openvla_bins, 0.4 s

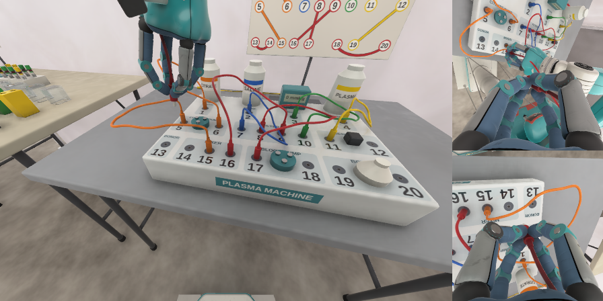R -87 -101 245, -30 68 67, -51 -70 49, 6, tips 0 -10 120, 9 0 120, 0 9 120, -10 0 121. L -183 -270 120, 60 53 60, 43 -85 32, 6, tips 0 13 121, 2 0 123, 0 -7 123, -15 0 121. Base. Head 0 41. Camera 1050, 0 -75 -66

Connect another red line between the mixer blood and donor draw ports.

132 152 154 126 134 121 0 128 128 128 128 128 128 128 128 128 128 128 128 128 129 129 128 128 128 0 128 128 128 128 128 128 128 128 128 128 128 128 128 128 128 128 128
